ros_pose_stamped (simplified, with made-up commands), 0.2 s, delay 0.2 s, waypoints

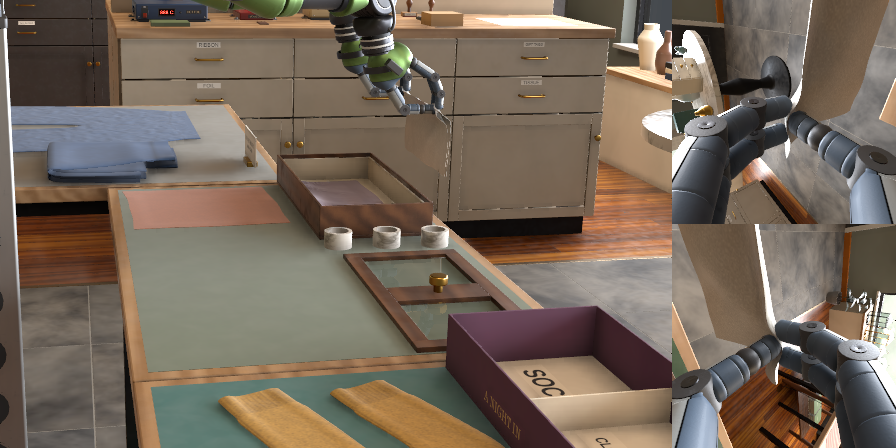R 702 10 210, 78 -7 -62, 62 -6 78, 0, tips 0 -11 143, 12 2 145, -12 1 145. L 722 224 210, 78 -8 -62, -62 6 -78, 0, tips 0 11 143, 12 -3 144, -12 -2 144. Base. Camera -121 -1893 545, 31 91 -27, 95 -31 2
right_pose: {position: {x: 0.7024, y: 0.0101, z: 0.2103}, orientation: {x: 0.666, y: 0.607, z: 0.294, w: 0.320}}
right_gripper: {position: 0.0000}
right_thumb: {thumb_x: 0.0000, thumb_y: -0.0113, thumb_z: 0.1430}
right_index: {index_x: 0.0115, index_y: 0.0015, index_z: 0.1448}
right_middle: {middle_x: -0.0115, middle_y: 0.0015, middle_z: 0.1446}
left_pose: {position: {x: 0.7225, y: 0.2240, z: 0.2099}, orientation: {x: -0.604, y: 0.668, z: -0.322, w: 0.291}}
left_gripper: {position: 0.0000}
left_thumb: {thumb_x: 0.0000, thumb_y: 0.0114, thumb_z: 0.1429}
left_index: {index_x: 0.0115, index_y: -0.0026, index_z: 0.1445}
left_middle: {middle_x: -0.0115, middle_y: -0.0025, middle_z: 0.1441}
base: {forward: 0.0000, left: 0.0000, turn_left: 0.000}

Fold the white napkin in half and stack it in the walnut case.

right_pose: {position: {x: 0.6898, y: 0.0037, z: 0.1703}, orientation: {x: 0.670, y: 0.608, z: 0.287, w: 0.316}}
right_thumb: {thumb_x: 0.0000, thumb_y: -0.0028, thumb_z: 0.1396}
right_index: {index_x: 0.0115, index_y: -0.0059, index_z: 0.1414}
right_middle: {middle_x: -0.0115, middle_y: -0.0036, middle_z: 0.1414}
left_pose: {position: {x: 0.7130, y: 0.2271, z: 0.1799}, orientation: {x: -0.605, y: 0.669, z: -0.320, w: 0.291}}
left_gripper: {position: 0.0001}
left_thumb: {thumb_x: 0.0000, thumb_y: 0.0032, thumb_z: 0.1395}
left_index: {index_x: 0.0115, index_y: 0.0032, index_z: 0.1416}
left_middle: {middle_x: -0.0115, middle_y: 0.0031, middle_z: 0.1414}
base: {forward: -0.0001, left: -0.0004, turn_left: 0.000}
